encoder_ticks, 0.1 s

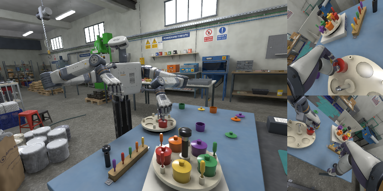R joints 89 65 -70 121 80 -75 33, 499 -220 238, 0 0 -100, 91 42 0, 47, tips 15 4 124, 15 89 125, 6 43 74, -10 40 66, -22 39 60. L joints 75 27 -80 102 43 -77 60, 585 22 93, 4 1 -100, -96 26 -4, 5, tips 15 -31 125, 16 -57 126, 6 -45 63, -11 -43 56, -22 -42 51. Torso joints 693. Base. Camera 1217 -420 416, -87 44 -23, 47 88 -5
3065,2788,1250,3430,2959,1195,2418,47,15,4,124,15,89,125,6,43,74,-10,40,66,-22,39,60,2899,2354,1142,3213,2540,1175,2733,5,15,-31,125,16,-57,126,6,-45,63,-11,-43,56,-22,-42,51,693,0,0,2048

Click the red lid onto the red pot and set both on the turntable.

3065,2788,1250,3430,2959,1195,2418,47,15,4,124,15,89,125,6,43,74,-10,40,66,-21,39,60,2899,2354,1142,3213,2540,1175,2733,9,15,-27,125,16,-61,126,6,-45,63,-11,-43,55,-22,-42,51,693,0,0,2048
